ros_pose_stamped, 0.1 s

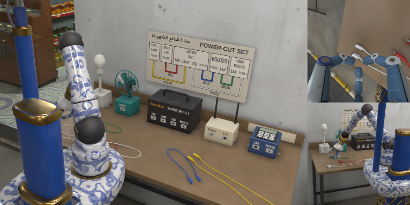R 302 430 78, -12 47 -87, -10 -88 -46, 22, tips 0 -19 132, 17 10 133, -16 10 133. Base. Camera -723 -718 894, 78 45 -43, 52 -85 4
pose: {position: {x: 0.3020, y: 0.4295, z: 0.0776}, orientation: {x: -0.967, y: 0.035, z: 0.073, w: 0.243}}
gripper: {position: 0.0220}
thumb: {thumb_x: 0.0000, thumb_y: -0.0188, thumb_z: 0.1322}
index: {index_x: 0.0165, index_y: 0.0096, index_z: 0.1327}
middle: {middle_x: -0.0165, middle_y: 0.0096, middle_z: 0.1327}
base: {forward: 0.0000, left: 0.0000, turn_left: 0.000}

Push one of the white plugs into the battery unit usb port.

pose: {position: {x: 0.2948, y: 0.4172, z: 0.0670}, orientation: {x: -0.972, y: -0.041, z: 0.083, w: 0.215}}
gripper: {position: 0.0218}
thumb: {thumb_x: 0.0000, thumb_y: -0.0194, thumb_z: 0.1320}
index: {index_x: 0.0166, index_y: 0.0096, index_z: 0.1328}
middle: {middle_x: -0.0166, middle_y: 0.0096, middle_z: 0.1328}
base: {forward: 0.0001, left: 0.0000, turn_left: 0.000}
